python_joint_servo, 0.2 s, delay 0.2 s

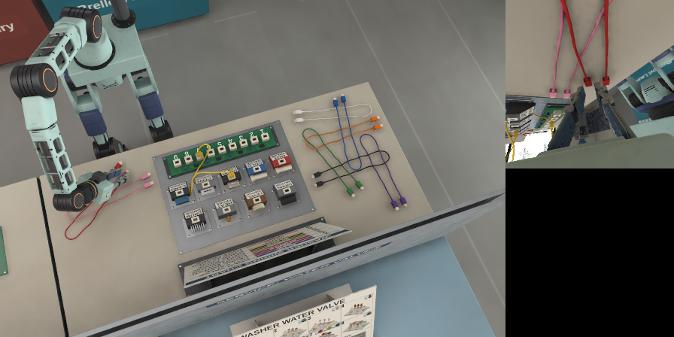R joints 26 57 13 82 9 77 -154, 456 -44 41, -44 47 -76, -73 -68 0, 24. Torso joints 391. Base. Camera 1128 153 1550, -33 15 -93, 34 94 3
arm.servo_j([0.453, 1.003, 0.219, 1.428, 0.164, 1.342, -2.682])
arm.gripper.move(0.024)
torso.move(0.391)
base.move(0.000, 0.000, 0.000)

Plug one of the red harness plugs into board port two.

arm.servo_j([0.450, 1.022, 0.219, 1.420, 0.159, 1.331, -2.686])
